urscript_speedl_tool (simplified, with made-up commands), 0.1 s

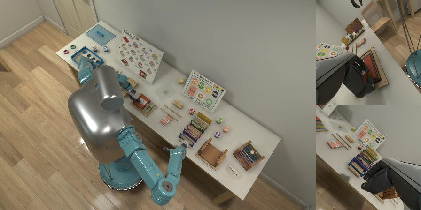R 172 1466 487, 0 100 0, 61 0 79, 11, tips 15 33 125, 22 60 126, 4 60 125. L -163 1608 932, -1 100 1, -89 -1 46, 5, tips 17 -32 106, 19 -60 108, 6 -45 63. Base. Camera 2438, 1 87 49, 100 -1 0

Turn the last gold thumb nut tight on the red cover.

right: speedl(in_tool([0.000, 0.000, 0.000, 0.00, 0.00, 0.00]), a=5)
right: rq_move(224)
right: set_thumb([0.000, 0.000, 0.000])
right: set_index([0.000, 0.000, 0.000])
right: set_middle([0.000, 0.000, 0.000])
left: speedl(in_tool([-0.003, -0.012, 0.000, 0.01, -0.03, 1.63]), a=5)
left: rq_move(255)
left: set_thumb([0.000, 0.000, 0.000])
left: set_index([0.000, 0.000, 0.000])
left: set_middle([0.000, 0.000, 0.000])
set_base([0.000, 0.000, 0.00])
